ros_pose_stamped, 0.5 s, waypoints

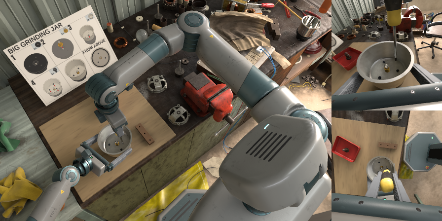R 513 64 227, 0 0 -100, -99 12 0, 32. L 541 77 69, 15 -85 -50, -98 -17 0, 121. Base. Camera 109 201 1080, 35 -33 -88, -68 -73 0
right_pose: {position: {x: 0.5129, y: 0.0644, z: 0.2268}, orientation: {x: -0.665, y: 0.747, z: 0.003, w: 0.000}}
right_gripper: {position: 0.0317}
left_pose: {position: {x: 0.5407, y: 0.0767, z: 0.0691}, orientation: {x: 0.663, y: -0.557, z: 0.384, w: 0.322}}
left_gripper: {position: 0.1213}
base: {forward: 0.0000, left: 0.0000, turn_left: 0.000}

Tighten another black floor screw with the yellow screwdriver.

right_pose: {position: {x: 0.5419, y: 0.0468, z: 0.2267}, orientation: {x: -0.968, y: 0.252, z: 0.003, w: 0.002}}
right_gripper: {position: 0.0000}
left_pose: {position: {x: 0.5407, y: 0.0766, z: 0.0694}, orientation: {x: 0.663, y: -0.556, z: 0.384, w: 0.322}}
left_gripper: {position: 0.1120}
base: {forward: 0.0001, left: -0.0001, turn_left: 0.000}
